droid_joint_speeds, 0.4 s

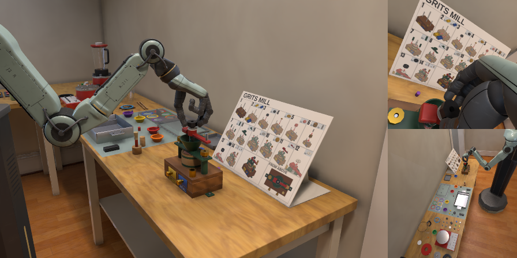R joints 84 24 111 -2 -98 2, 153 -586 1003, 0 0 -100, 4 -100 0, 29, tips 18 31 149, 31 80 150, 8 79 150, -13 52 67. Torso joints 661. Base. Camera -849 -451 1327, 94 -13 -33, -14 -99 0

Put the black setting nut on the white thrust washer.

[0.12, 0.03, -0.05, 0.34, 0.01, -0.40, 0.68, 0.000, -0.014, 0.001, 0.000, 0.012, 0.000, 0.000, 0.014, 0.000, 0.000, -0.003, 0.004, 0.000, 0.000, 0.000, 0.000]
